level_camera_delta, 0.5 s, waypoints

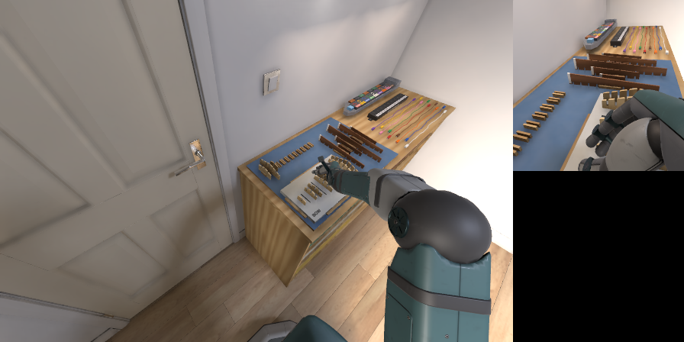R 260 637 564, -47 73 50, 79 10 60, 14, tips 15 32 124, 21 62 126, 4 61 126. Base. Head 52 49. Camera 1562, 0 75 66, 100 0 0

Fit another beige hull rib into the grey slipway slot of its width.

R355526562505483508501t500500500i501500499m499500500 B500500500
